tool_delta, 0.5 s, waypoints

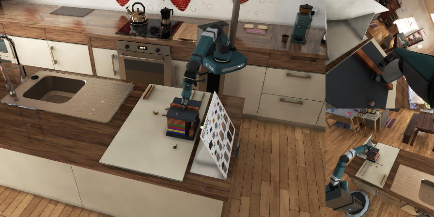R 108 1042 1441, -17 99 0, -28 -5 -96, 10, tips 16 29 124, 16 64 126, 6 45 63. Base. Camera 1227, -1 59 81, 100 2 0

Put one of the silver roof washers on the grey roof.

R500500500500500500505t499496500i499504500m500498510 B500500500
